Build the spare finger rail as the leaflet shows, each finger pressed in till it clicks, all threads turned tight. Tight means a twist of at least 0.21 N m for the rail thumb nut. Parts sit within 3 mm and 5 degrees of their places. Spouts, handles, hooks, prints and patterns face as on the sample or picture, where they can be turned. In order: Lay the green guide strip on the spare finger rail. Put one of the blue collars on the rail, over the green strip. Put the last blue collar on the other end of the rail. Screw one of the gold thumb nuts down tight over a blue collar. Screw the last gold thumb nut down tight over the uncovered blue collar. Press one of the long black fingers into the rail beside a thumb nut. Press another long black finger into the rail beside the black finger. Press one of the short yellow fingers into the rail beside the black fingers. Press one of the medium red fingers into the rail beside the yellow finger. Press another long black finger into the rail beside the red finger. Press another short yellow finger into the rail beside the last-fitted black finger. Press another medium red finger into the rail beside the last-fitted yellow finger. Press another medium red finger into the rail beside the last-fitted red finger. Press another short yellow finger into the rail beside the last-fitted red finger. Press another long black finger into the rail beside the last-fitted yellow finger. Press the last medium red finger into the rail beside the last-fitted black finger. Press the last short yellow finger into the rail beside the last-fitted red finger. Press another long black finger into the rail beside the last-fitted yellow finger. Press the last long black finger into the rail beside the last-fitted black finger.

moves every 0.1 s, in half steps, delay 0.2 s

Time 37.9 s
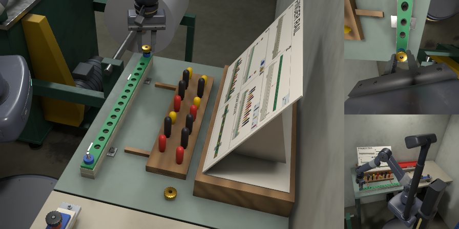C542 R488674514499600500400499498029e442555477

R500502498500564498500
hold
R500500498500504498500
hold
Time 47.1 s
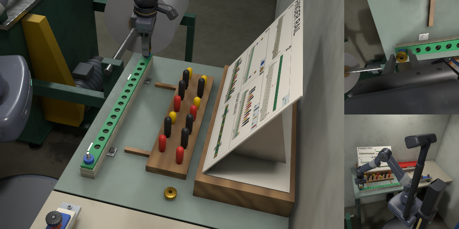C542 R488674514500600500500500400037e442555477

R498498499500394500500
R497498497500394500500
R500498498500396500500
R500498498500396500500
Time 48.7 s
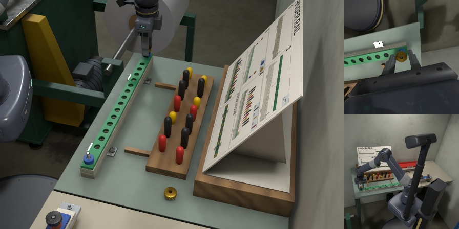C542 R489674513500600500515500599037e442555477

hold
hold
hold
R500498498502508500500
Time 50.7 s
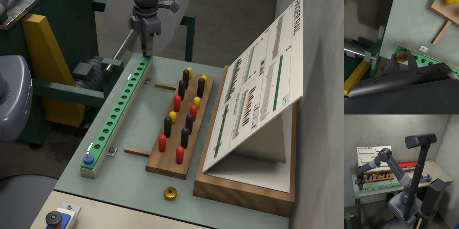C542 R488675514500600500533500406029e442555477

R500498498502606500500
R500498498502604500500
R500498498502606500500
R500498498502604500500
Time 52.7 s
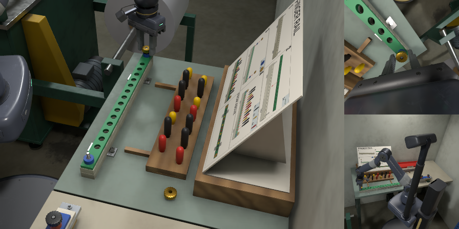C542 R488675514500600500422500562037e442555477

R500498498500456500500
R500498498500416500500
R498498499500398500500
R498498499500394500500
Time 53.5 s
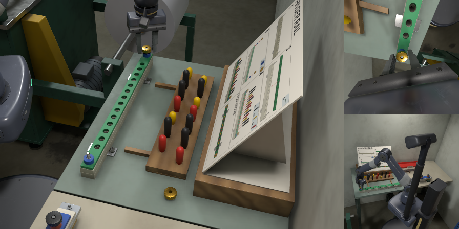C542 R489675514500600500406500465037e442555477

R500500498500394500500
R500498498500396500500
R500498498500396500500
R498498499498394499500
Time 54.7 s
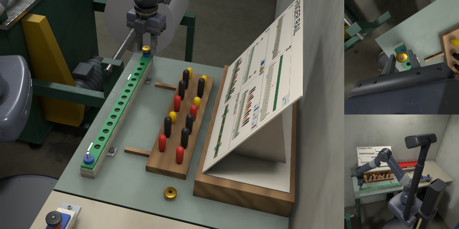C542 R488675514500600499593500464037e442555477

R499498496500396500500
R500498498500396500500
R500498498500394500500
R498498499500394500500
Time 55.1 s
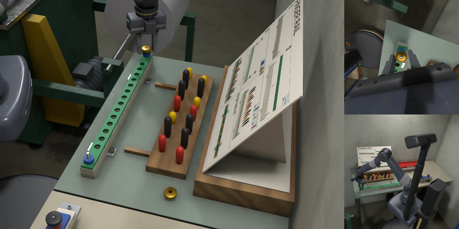C542 R489675513500600500590500543037e442555477

R498498499500394498500
R498498499500402498500
R500498498500440500500
R500498498500478500500
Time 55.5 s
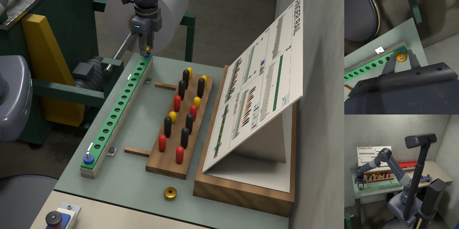C542 R488675514500600500532500595037e442555477

hold
R500498498500500500479
R500498498
hold
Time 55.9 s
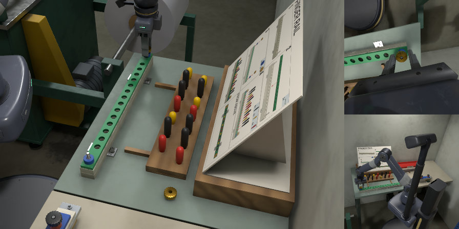C542 R488675514500600500514500599037e442555477

hold
R498500499500508500500
R498500499500546500500
R498500499502586500500
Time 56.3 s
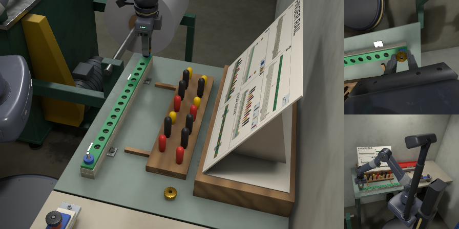C542 R489675513500600500515500599029e442555477

R498500499502602500500
R498500499502604500500
R498500500502604500500
R500500500502608500500
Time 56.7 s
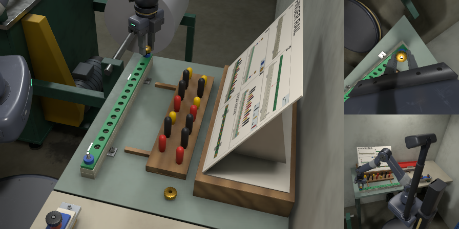C542 R488675513500600499570501571029e442555477

R500500500502608500500
R500500500501606498500
R500500500501606498500
R500500500501604498500
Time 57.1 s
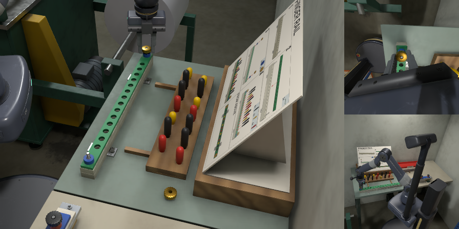C542 R488675513499600499600501498029e442555477

R500500500501606498500
R500500500501608498500
R502500500501606498500
R502500500501606498500
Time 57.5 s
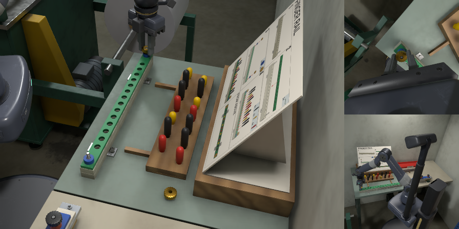C542 R488675513499600499568500427029e442555477

R502500500501604498500
R502500500501606498500
R502500500501606498500
R501500498501606498500
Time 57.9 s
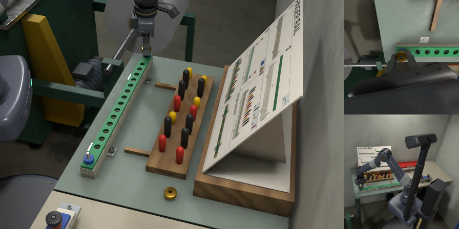C542 R488675514499600500495500400029e442555477

R501500498501606498500
R501500498502604500500
R501500498501604498500
R501500498501606498500
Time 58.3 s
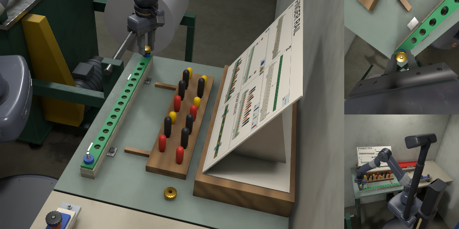C542 R488675514499600499424499435029e442555478

R501500498501604498500
R501500498501604498500
R500500498501606498500
R500500498501598498500
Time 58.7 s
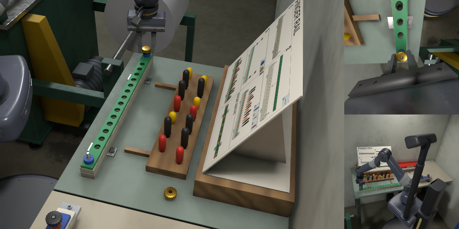C542 R488675514499600500400499509029e442555478

R500500498500562498500
R500500498500524498500
hold
hold
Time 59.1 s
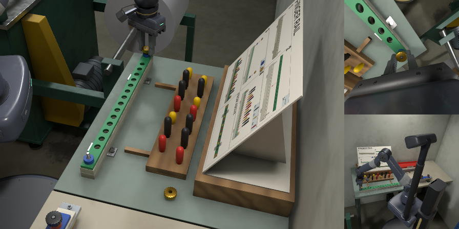C542 R488675514500600500422500562029e442555477

R500500498500498498510
R500500498500498498508
hold
R500498498500500500500
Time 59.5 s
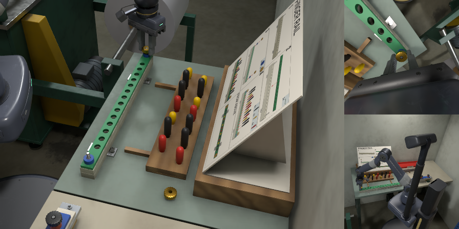C542 R488675514500600500422500562035e442555477

R499498496500494500500
R499498496500456500500
R498498499500416500500
R500498498500396500500
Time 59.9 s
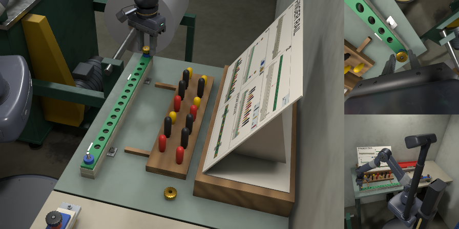C542 R488675513500600500418500557037e442555478

R500498498500394500500
R500498498500394500500
R498498499500396500500
R498498499500396500500
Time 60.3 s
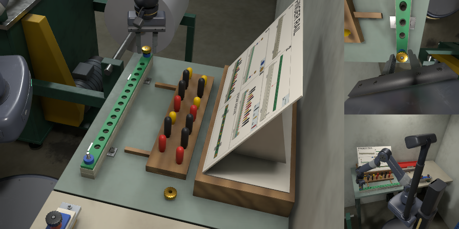C542 R489675514500600500401500483037e442555477

R500498498500394500500
R500498498500394500500
R500500498500394500500
R500500498500394500500
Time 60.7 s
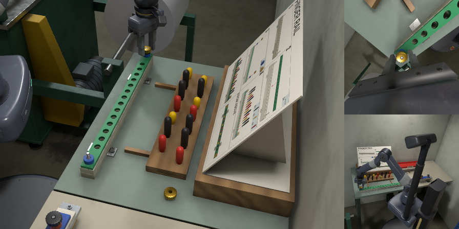C542 R489675514500600500444500417037e442555477

R499498496500396498500
R497498497500396498500
R498498499498394500500
R500498498498394500500
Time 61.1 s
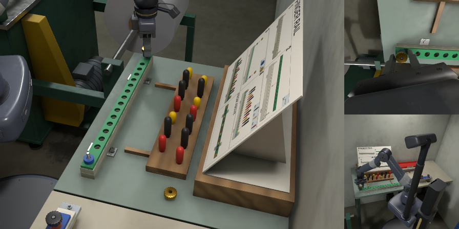C542 R488675513500600500520500402037e442555477

R500498498500396500500
R500498498500396500500
R500498498500394500500
R498498499500392500500
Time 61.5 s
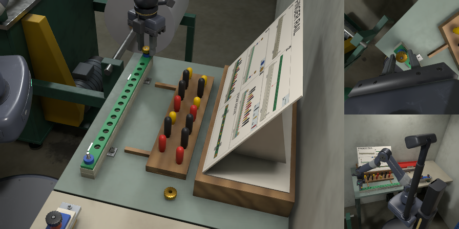C542 R488675513500600500584500446037e442555477

R498498499500396500500
R500498498498394499500
R500498498498394499500
R500498498500396500500
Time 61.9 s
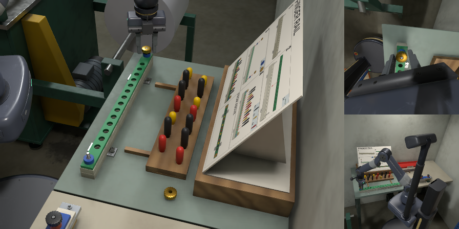C542 R488675514500600500597500524037e442555477

R500498498500396500500
R500498498500394500500
R498498499500400500500
R498498499500436500500
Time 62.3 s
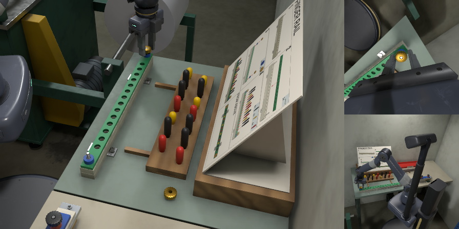C542 R489675514500600500551500586037e442555477

hold
R500498498
R500498498500500500479
hold
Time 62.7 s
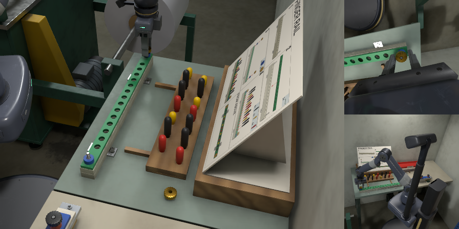C542 R488675514500600500515500599037e442555478

hold
hold
R500500498502508500500
R500500498502544500500
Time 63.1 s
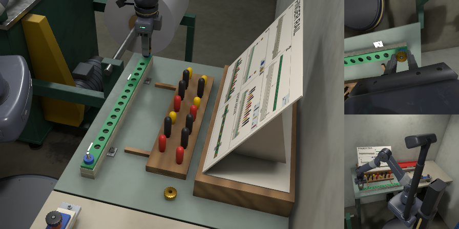C542 R488675513500600500514500599029e442555477

R500500498500582500500
R500500498502598500500
R500500498502604500500
R500500498502602500500
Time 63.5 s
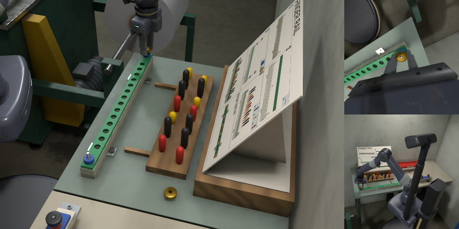C542 R488675513500600500554500584028e442555477

R500500500502602500500
R500500500501604498500
R500500500501602498500
R500500500501602498500
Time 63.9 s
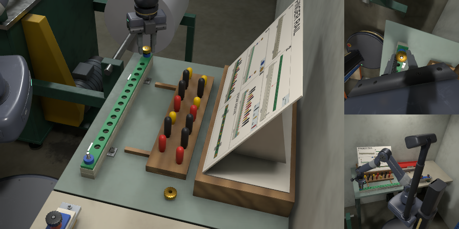C542 R488675513500600499598501522028e442555477

R500500500501604498500
R500500500501606498500
R500500500501604498500
R500500498501602498500
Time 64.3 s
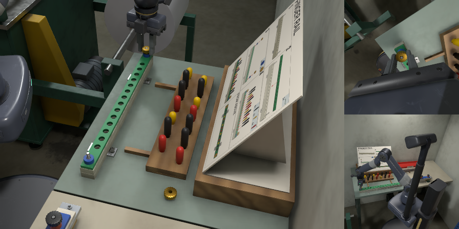C542 R488675513499600499584500446028e442555478

R500500498501600498500
R500500498502602500500
R500500500502604500500
R500500498502602500500
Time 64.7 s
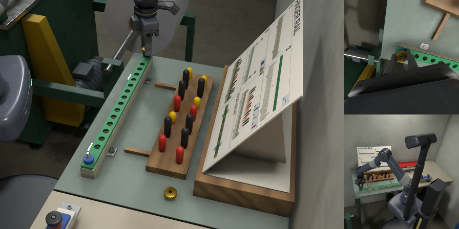C542 R488675513500600500532500405028e442555477

R500500498502604500500
R501500498502602500500
R501500498502602500500
R500500498501602498500
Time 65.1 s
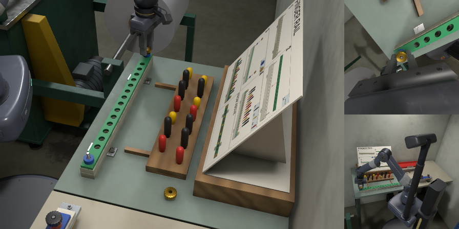C542 R488675514500600499447499415028e442555478

R500500498501604498500
R500500498501604498500
R500500498502598500500
R500500498502562500500
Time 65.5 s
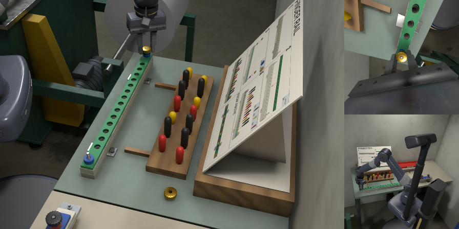C542 R488675514500600499403500476029e442555478

R500500498500522500500
hold
hold
R500500498500502500512
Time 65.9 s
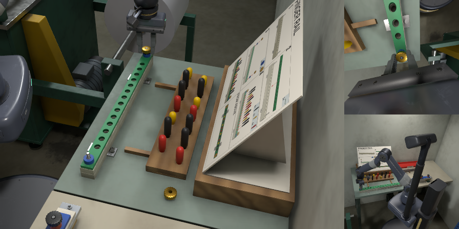C542 R488675514500600500401500513028e442555478

hold
hold
hold
R500494498
